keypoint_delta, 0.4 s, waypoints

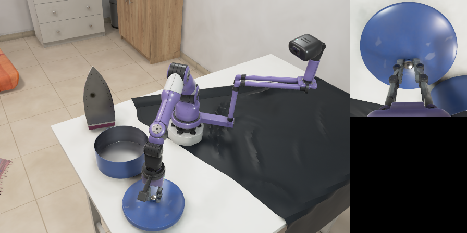R -36 809 630, 0 100 0, -98 0 22, 19. Camera 1716, 2 61 79, 100 -4 0

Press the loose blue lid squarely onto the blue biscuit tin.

R489422517483500504518500496
